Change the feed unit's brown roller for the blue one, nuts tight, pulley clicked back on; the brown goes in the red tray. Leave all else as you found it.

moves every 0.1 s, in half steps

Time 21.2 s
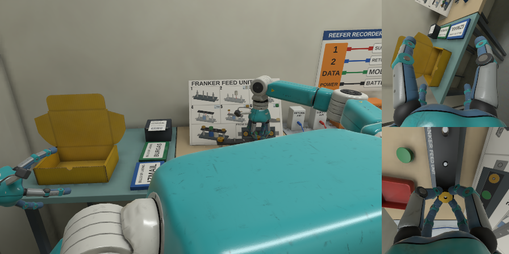C523 R566615485500600499569501573019t500484623i517500623m500517622r484500623e618566436 L410588382538536585586519453126t500573623i573500623m500427623r427500623e415624299

R500494503500388500500
R499494501500390500500
R499494501501390501500t500514492m499483490
R499494501501388501500
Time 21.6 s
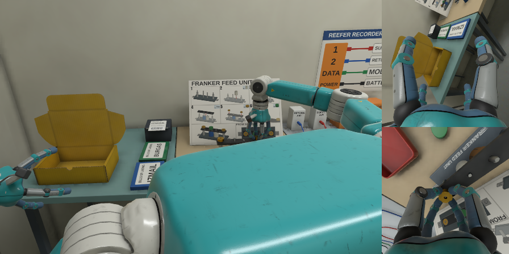C523 R566615485500600499482501598019t500484623i517500623m500516622r484500623e618565436 L410588382538536585586519453126t500573623i573500623m500427623r427500623e415624299

R499494501500388500500
R499494501500410500500t500508496i488500494m500490495r512500494
R500494500501450501500t500501500i499500500m500499500r501500500
Rt500499500i501500500m500501500r499500500
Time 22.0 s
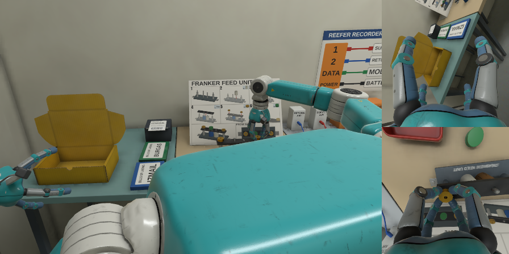C523 R566615485501600499435501576021t500483623i518500623m500517623r484500623e618565436 L410588382538536585586519453126t500573623i573500623m500427623r427500623e415624299

Rt500497500i502500500m500502500r497500500
R500496500500500500500t500497499i503500499m500503499r496500499
Rt500495500i505500500m500506500r494500500
R499498499m500505500
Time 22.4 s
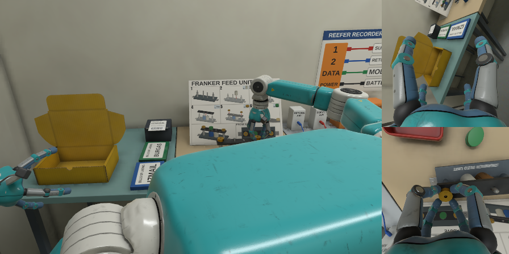C523 R566615486500600499434501575030t500478623i522500623m500521622r479500623e618565436 L410588382538536585586519453126t500573623i573500623m500427623r427500623e415624299

Ri503500500
R500498497500520500500r498500500
R501498499500560500500t500499500m500501501
R501498499500592500500
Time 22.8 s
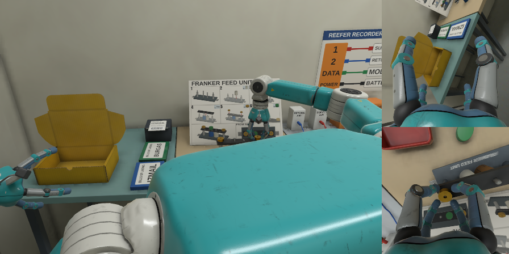C523 R566615485500600499459501591034t500476623i524500623m500524623r476500623e618565436 L410588382538536585586519453126t500573623i573500623m500427623r427500623e415624299

R500496497500602500500
R500496497500604500500
R500498500503606500500
R500498500503606500500
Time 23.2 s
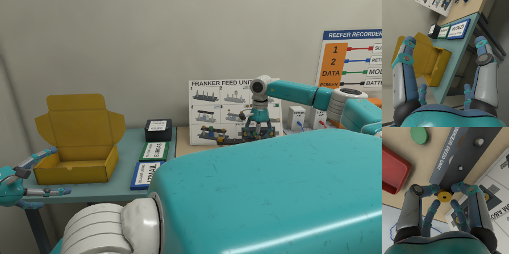C523 R566615485501600500536500593035t500476623i524500623m500524624r476500623e618565436 L410588382538536585586519453126t500573623i573500623m500427623r427500623e415624299

R501498499500604500500
R501496499500604500500
R501496499501604501500
R500496497501604501500
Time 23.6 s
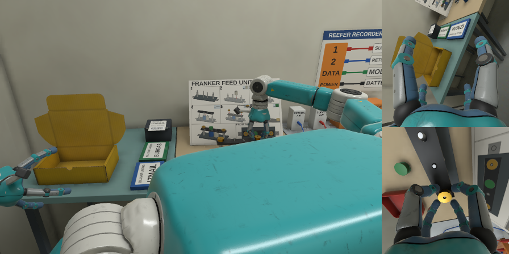C523 R566615485500600500591500541035t500476623i524500623m500524624r476500623e618565436 L410588382538536585586519453126t500573623i573500623m500427623r427500623e415624299

R501498499500606500500e501508499
R500498500500606500500
R500498500500604500500
R500496497500604500500
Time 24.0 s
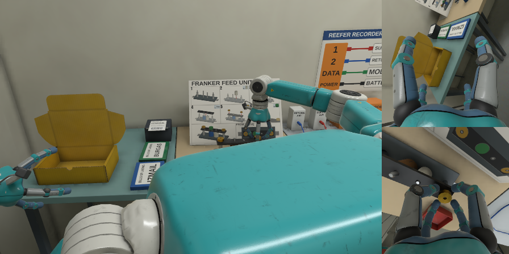C523 R566615486501600499594499465035t500476623i524500623m500524624r476500623e618566436 L410588382538536585586519453126t500573623i573500623m500427623r427500623e415624299

R500498497500604500500
R500498497501604501500
R501498499501606501500
R501496499500606500500
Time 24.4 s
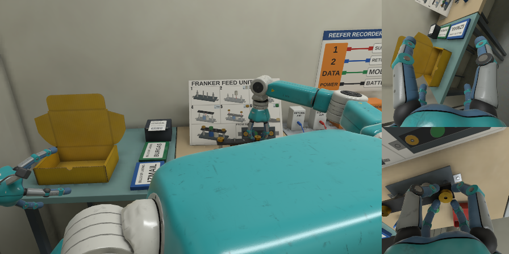C523 R566615485500600499541499409035t500476623i524500623m500524624r476500623e618567436 L410588382538536585586519453126t500573623i573500623m500427623r427500623e415624299

R501496499500604500500
R499498499500604500500
R500498500500604500500
R501496499500604500500
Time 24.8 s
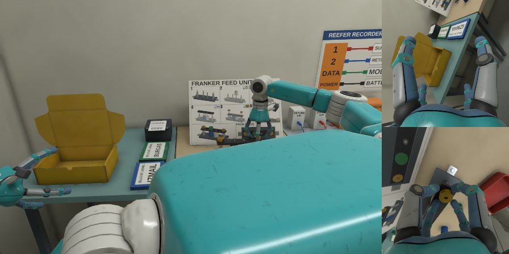C523 R566615485500600499465499406035t500476623i524500623m500524624r476500623e618567436 L410588382538536585586519453126t500573623i573500623m500427623r427500623e415624299

R500496497501604499500
R500498497501606499500e497510500
R499498499500606500500
R501498499500604500500t500505500i495500500m500494500r505500500
